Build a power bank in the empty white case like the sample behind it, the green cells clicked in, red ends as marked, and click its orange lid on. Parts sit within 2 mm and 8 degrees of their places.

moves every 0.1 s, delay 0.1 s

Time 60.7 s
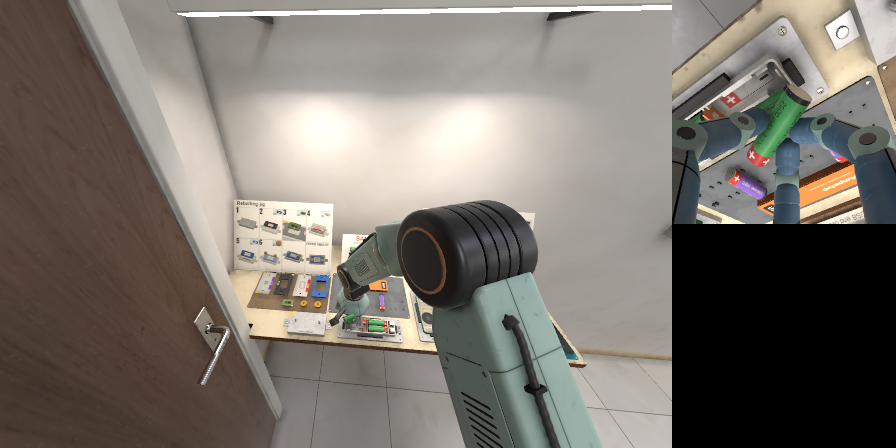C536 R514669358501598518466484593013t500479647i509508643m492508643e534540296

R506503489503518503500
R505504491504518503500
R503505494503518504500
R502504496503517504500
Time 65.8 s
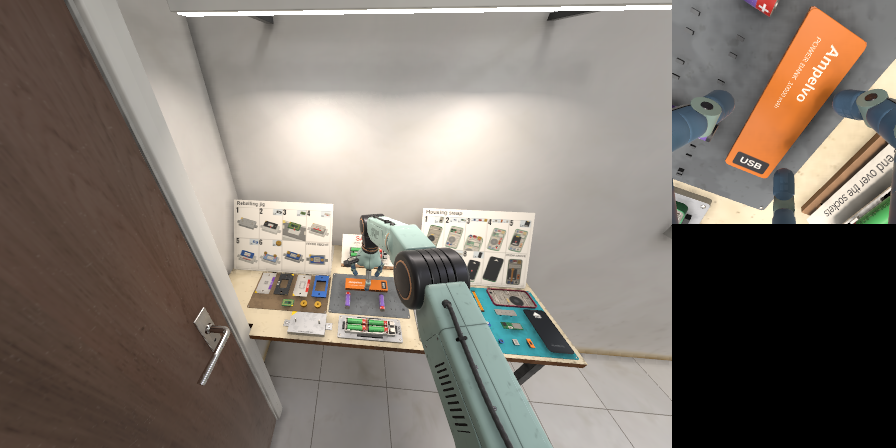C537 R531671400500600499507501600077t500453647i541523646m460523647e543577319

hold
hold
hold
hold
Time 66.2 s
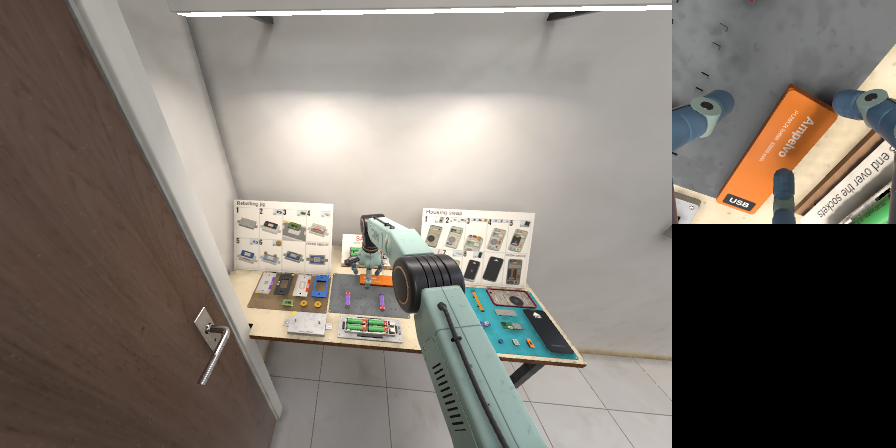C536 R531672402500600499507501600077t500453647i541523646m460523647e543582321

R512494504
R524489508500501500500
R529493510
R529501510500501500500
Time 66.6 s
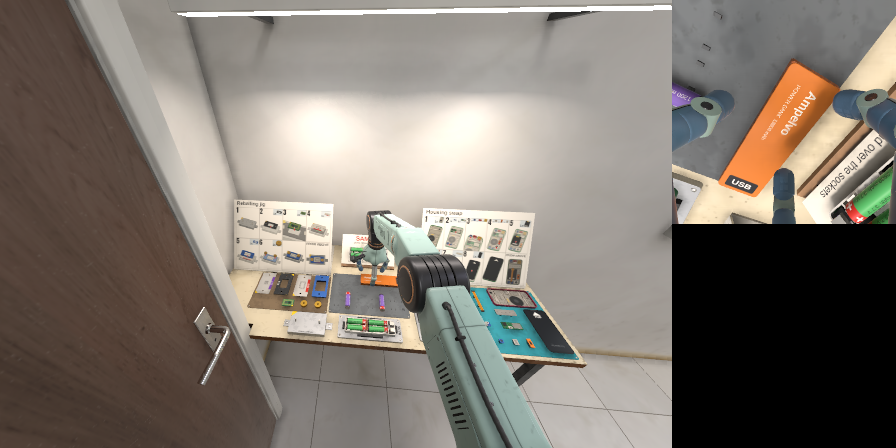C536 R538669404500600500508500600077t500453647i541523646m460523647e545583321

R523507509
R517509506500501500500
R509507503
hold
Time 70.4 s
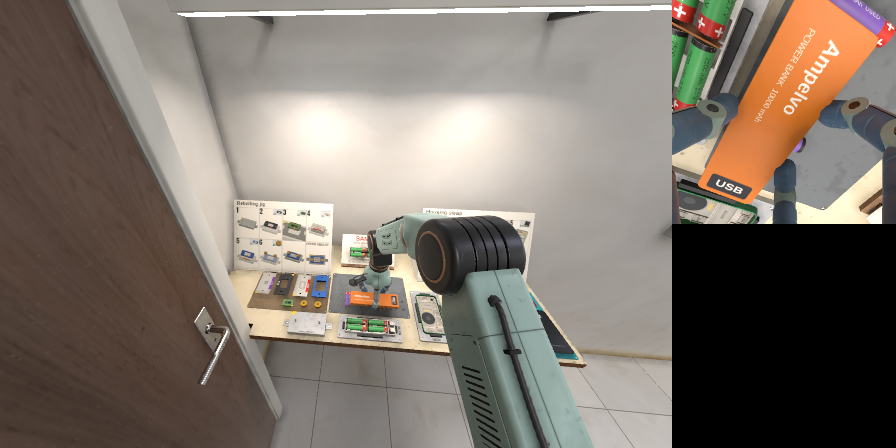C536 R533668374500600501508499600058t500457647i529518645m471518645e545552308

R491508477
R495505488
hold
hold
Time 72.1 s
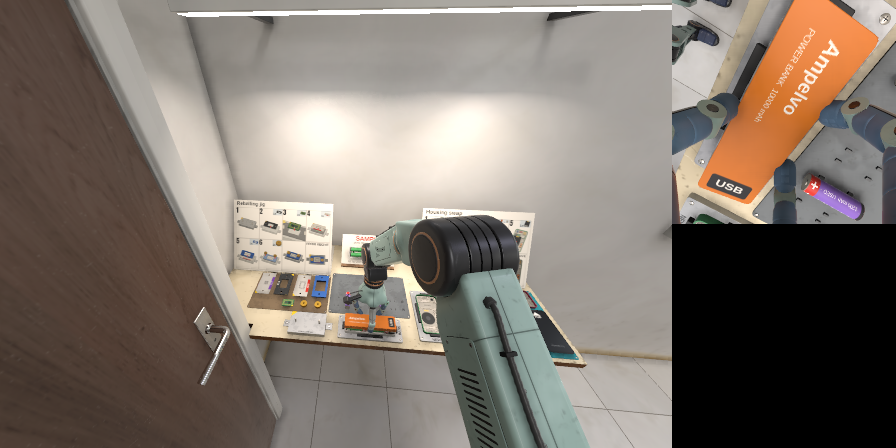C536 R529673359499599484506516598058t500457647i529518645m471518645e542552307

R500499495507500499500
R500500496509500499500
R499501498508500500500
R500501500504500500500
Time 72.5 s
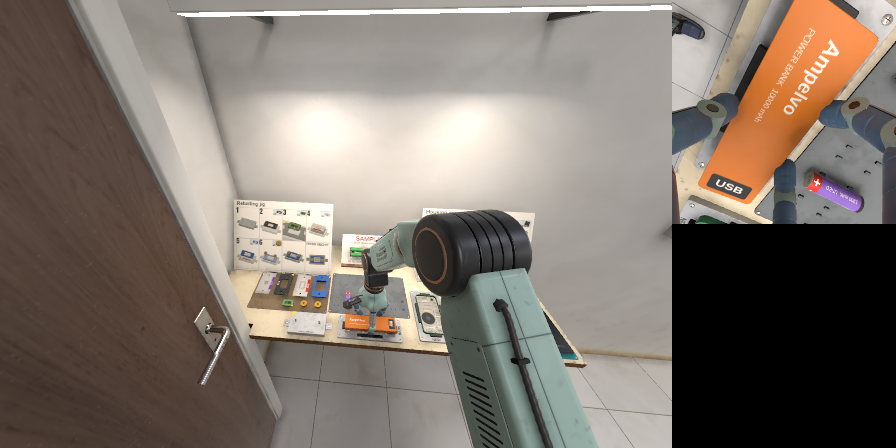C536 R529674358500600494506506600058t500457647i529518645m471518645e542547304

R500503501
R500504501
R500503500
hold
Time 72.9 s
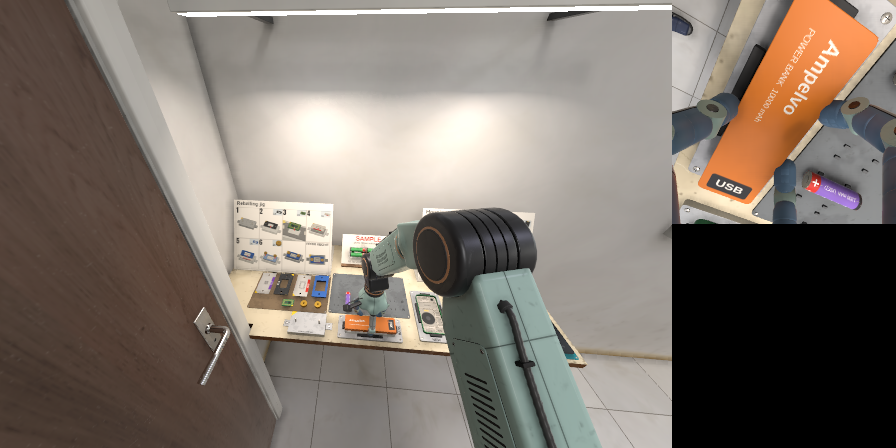C536 R529675358500600497506503600058t500457647i529518645m471518645e542547303

R500501500
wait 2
Rt500507499i500496500m499497500
Rt500501500i500500501m501500500
Rt500498500i502501500m498501500
Rt500496500i504502500m496502500
Rt500497500m496501500
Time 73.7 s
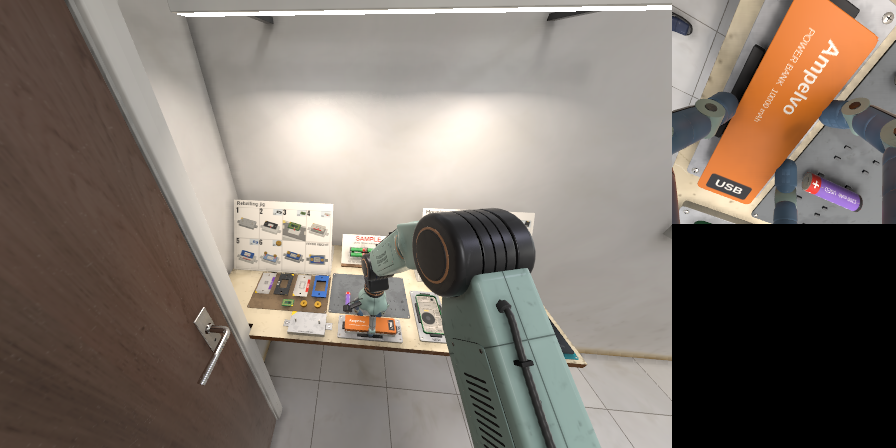C536 R529675358500600497506503600060t500455647i530519646m471519645e542547304

hold
Rt500502500i504502501m495502501
Rt500503500i504501501m495502501
Rt500503500i504501501
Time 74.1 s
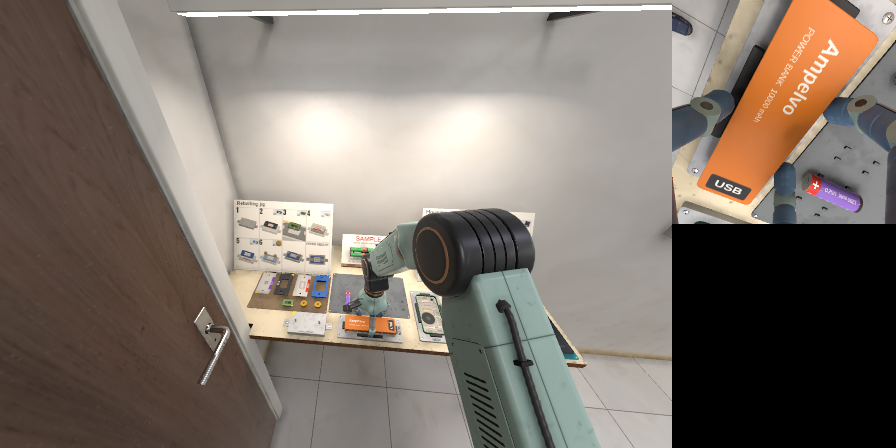C536 R529675358500600497506503600068t500453647i534521646m467520646e542547304

hold
hold
R500492500501500500500
R500485497
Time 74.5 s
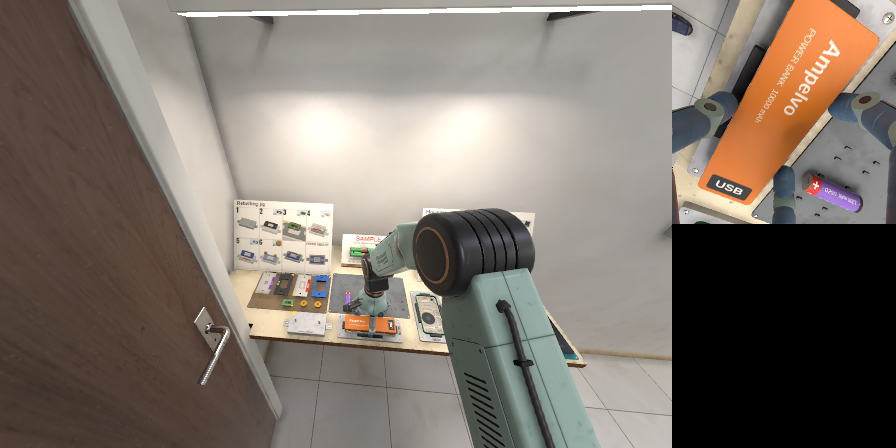C536 R529675358500600497506503600071t500455647i537522647m463522646e542547303

R499488483501501500500t500501499
R498496471501501500500t500501500
R499503479
R500508493m499500500
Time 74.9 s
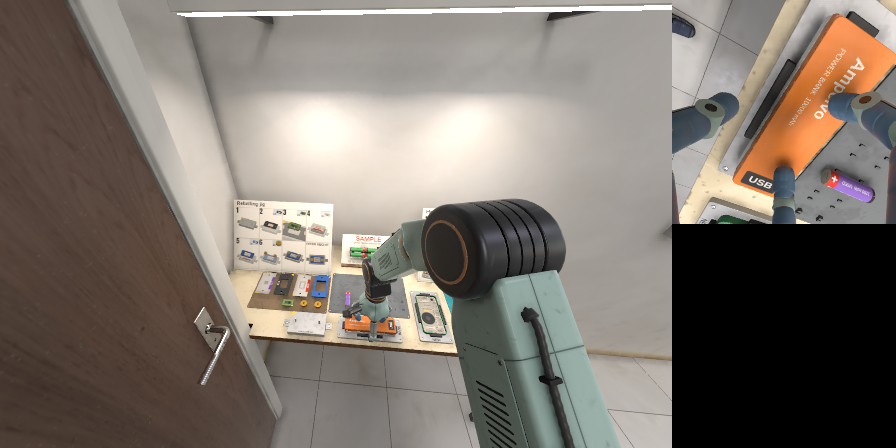C536 R529671350500600500507500600070t500456647i537522647m463522646e542541298

R500511499
R500513500i501501500
R500513499m499502501
hold
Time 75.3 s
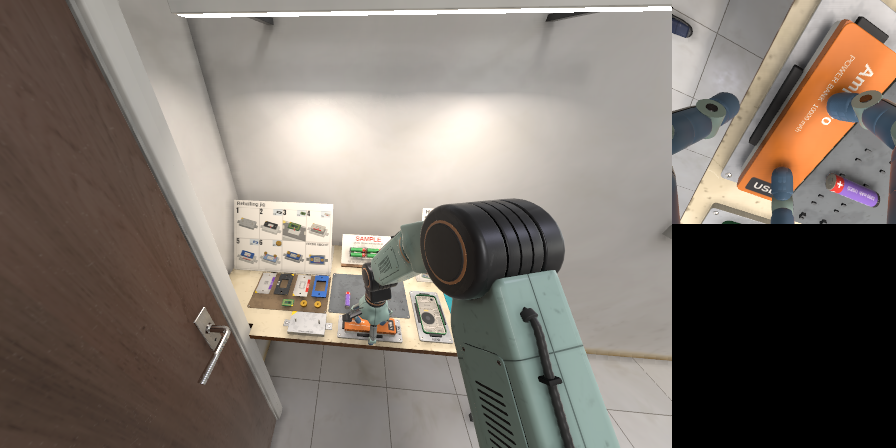C536 R528673350500600501507499600070t500456647i537520645m462520645e541541299

Ri501502502
Rm500503503
R501509500i502502503
R501499500i502503503
R500487500499500501500t500494500i507506503m494507503
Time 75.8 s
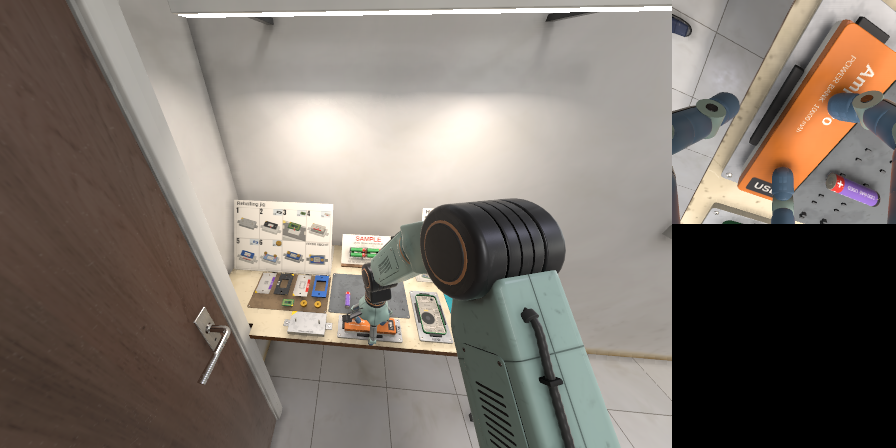C536 R529672350500600502507498600070t500456647i538521646m463521645e541540299

R500475500506500502500t500482499i519512500m481512500
R501467497513500503500t500482500i515508499m484508499
R501461494517500504500
R502458492517500504500
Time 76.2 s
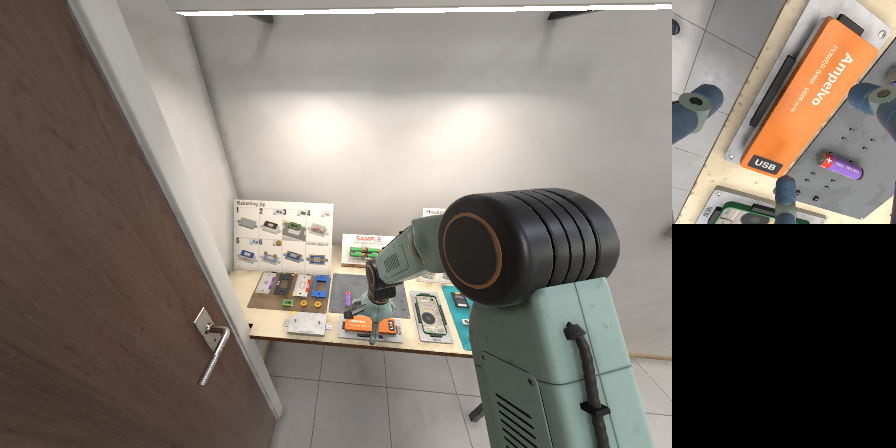C537 R529663349498599511507489599103t500441647i552531648m449531648e544532290

R503455488516500504500
R503453485514500504500
R503458485511500503500
R503468489508500502500
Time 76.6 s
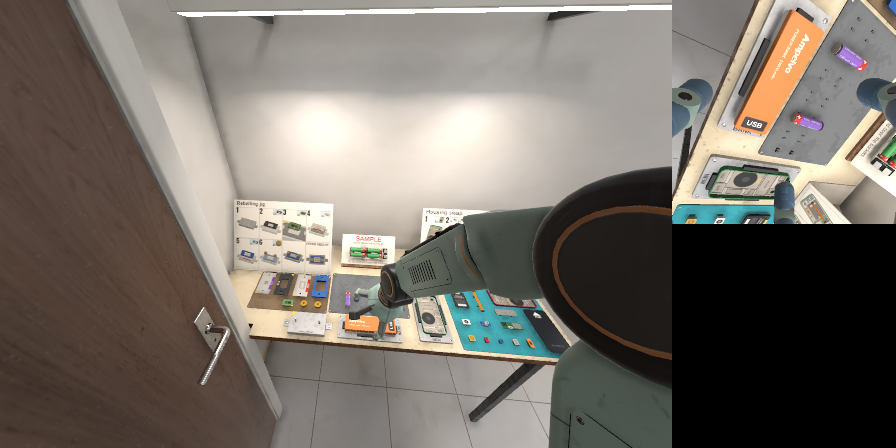C536 R530643345491593535509466594110t500437647i555532647m445532647e549518268

R501482495
R500494499
R500500500500500500500
R500501500
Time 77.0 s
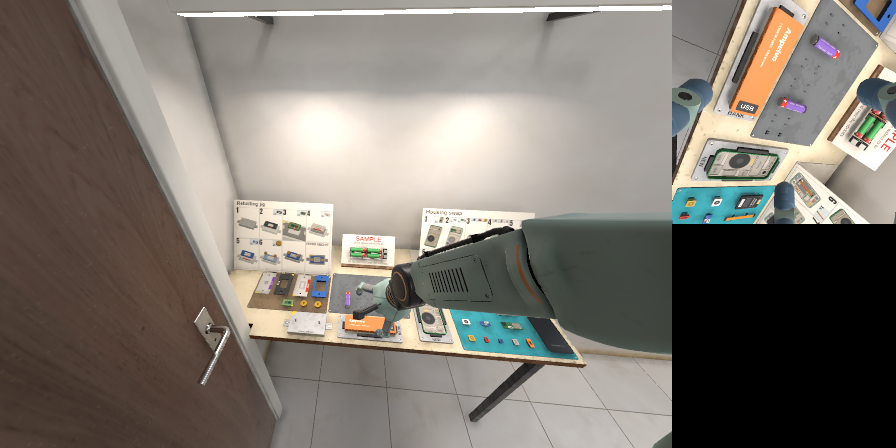C536 R530634342490590542510459591110t500437647i555532647m445532647e551514257

hold
hold
hold
hold
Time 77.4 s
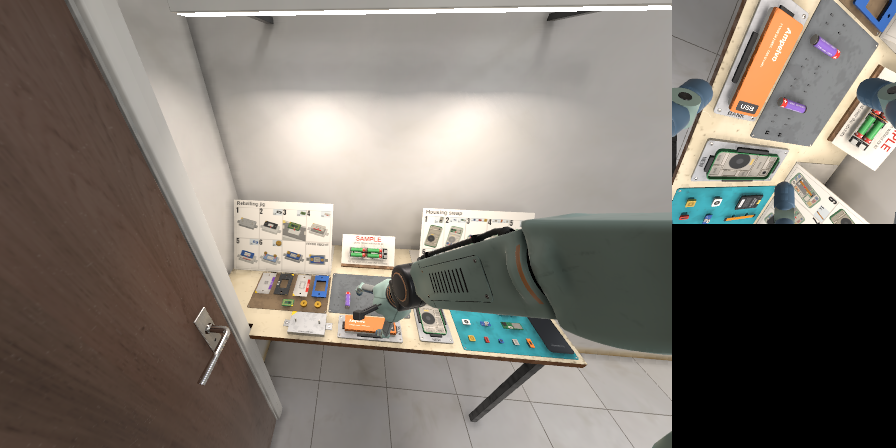C536 R530634342490590542510459591110t500437647i555532647m445532647e551514257

hold
hold
hold
hold
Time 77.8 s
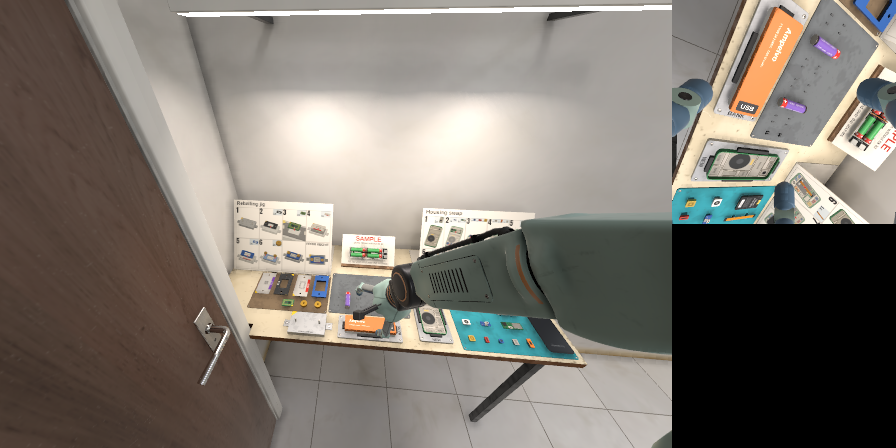C536 R530634342490590542510459591110t500437647i555532647m445532647e551514257

done
